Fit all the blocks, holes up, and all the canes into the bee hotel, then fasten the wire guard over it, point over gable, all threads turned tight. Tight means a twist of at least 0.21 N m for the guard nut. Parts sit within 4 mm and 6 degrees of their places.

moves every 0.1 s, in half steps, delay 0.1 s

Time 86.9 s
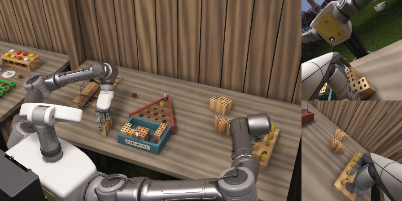C536 R588774533500600500534500594014t515529634i516572636m507547580r490544571e548715427 L430783592500600500517500599056t510499634i516401636m507453577r489457568e353748613

Lt502461496m500500497r500500497
L499496498t502461496m500500497r500499497
L502476499t502461496m500500497r500499497
L504454500500498500500t502461496m500500497r500499497
L510442503500488500500t502461496m500500497
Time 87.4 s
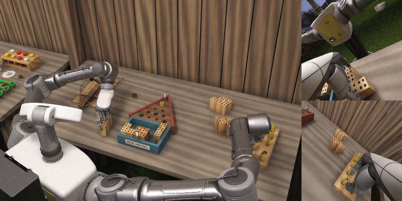C536 R588774533500600500534501594014t515529634i516572636m507547580r490544571e548715427 L430778592500600500517500599055t511498634i516400636m507453571r489455562e354746613

L514446503500476500500t502461496m500499497r500499498
L517456504500466500500t502461496
L519466504500462500500t502462496m500499498r500498499
L519472504502460499500t502462496m500499499
L520474503502460499500t502461496e489480498
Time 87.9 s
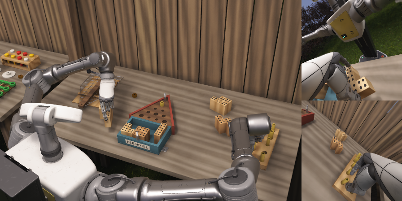C536 R588774533500600500534500594014t515529634i516572636m507547580r490544571e548715427 L435769593499600500492500600056t511498634i516400636m507452568r489454560e354740613

L522476502499460498500t502461496e491480499
L524478502499460498500t502461496
L526480501499460498500t501461496
L526482501502460499500t501461496
L528484500502460499500t501461496
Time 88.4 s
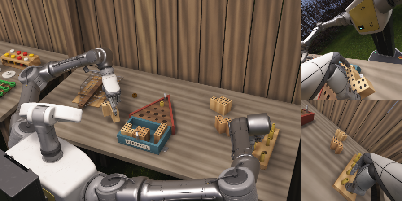C536 R588774533500600500534500594014t515529634i516572636m507547580r490544571e548715427 L441763594499600500457500590056t511498634i516400636m507451568r489453560e351736613

L530486499499462498500t501461496
L530488499499462498500t501461496
L529488498501460497500t501461496
L530490495502460499500t501461496
L530492495502460499500t501461496
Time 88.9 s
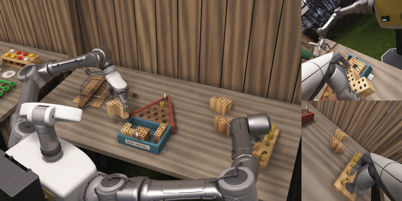C536 R588774533500600500534501594014t515529634i516572636m507547580r490544571e548715427 L450760594499600500428499569056t511498634i516400636m507451568r489453560e350733612

L531492492499460498500t501461496
L531494492499460498500t501461496e506486500
L531496491502460499500t501461496
L530496489502462499500t501461496
L529498487501462497500t501461496
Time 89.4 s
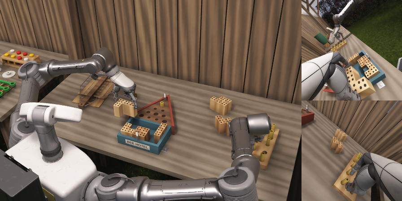C536 R588774533500600500534500594014t515529634i516572636m507547580r490544571e548715427 L458759592499600500408499539056t511498634i516400636m507451568r489453560e352729612

L528498485501460497500t501461496
L528500485500460500500t501461496
L528500483500460500500t501461496
L527500481502460499500t501461496
L527498481501460497500t501461496
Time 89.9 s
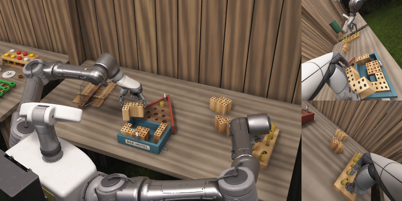C536 R588774533500600500534500594014t515529634i516572636m507547580r490544571e548715427 L467759588499600500400499504056t511498634i516400636m507451568r489453560e358727613

L526498479499460498500t501461496
L524500478500460500500t501461496
L523500476500460500500t501461496
L523498476502462499500t501461496
L522498474502460499500t501461496
